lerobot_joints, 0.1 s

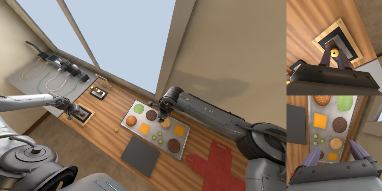R joints 88 7 -106 87 -69 -2 -120, 459 25 249, 3 7 -100, 94 34 5, 94. L joints 18 92 -79 85 -29 6 129, 189 657 91, 0 0 -100, -67 74 0, 25. Torso joints 713. Base. Camera 218 31 908, 42 23 -88, 47 -88 0
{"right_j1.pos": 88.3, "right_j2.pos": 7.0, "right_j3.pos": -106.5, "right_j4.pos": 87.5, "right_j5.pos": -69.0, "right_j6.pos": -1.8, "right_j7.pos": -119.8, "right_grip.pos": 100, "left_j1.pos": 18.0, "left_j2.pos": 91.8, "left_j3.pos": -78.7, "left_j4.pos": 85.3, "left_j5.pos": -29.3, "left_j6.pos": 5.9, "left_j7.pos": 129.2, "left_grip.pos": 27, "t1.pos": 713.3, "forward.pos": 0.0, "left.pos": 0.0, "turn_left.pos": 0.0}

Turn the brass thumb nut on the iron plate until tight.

{"right_j1.pos": 88.3, "right_j2.pos": 7.0, "right_j3.pos": -106.5, "right_j4.pos": 87.5, "right_j5.pos": -69.0, "right_j6.pos": -1.8, "right_j7.pos": -119.8, "right_grip.pos": 100, "left_j1.pos": 17.3, "left_j2.pos": 91.8, "left_j3.pos": -78.0, "left_j4.pos": 85.2, "left_j5.pos": -29.3, "left_j6.pos": 6.0, "left_j7.pos": 112.7, "left_grip.pos": 0, "t1.pos": 713.3, "forward.pos": -0.1, "left.pos": 0.0, "turn_left.pos": 0.0}
